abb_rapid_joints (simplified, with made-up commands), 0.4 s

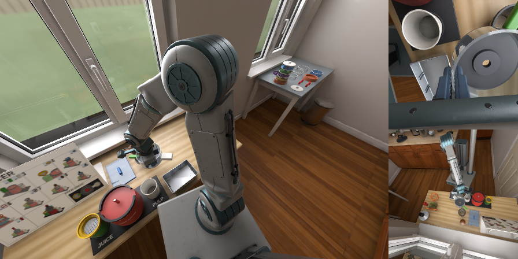R joints -8 13 29 134 -12 35 -51, 346 193 191, 1 0 -100, 99 11 1, 4. Torso joints 486. Base. Camera -4 120 775, 61 -26 -75, -39 -92 0
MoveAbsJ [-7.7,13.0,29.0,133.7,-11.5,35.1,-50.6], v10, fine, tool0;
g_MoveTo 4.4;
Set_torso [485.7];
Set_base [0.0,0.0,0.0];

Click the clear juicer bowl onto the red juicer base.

MoveAbsJ [-12.9,6.6,38.4,132.3,-6.6,42.5,-58.2], v300, fine, tool0;
g_MoveTo 0.0;
Set_base [0.1,0.0,0.0];
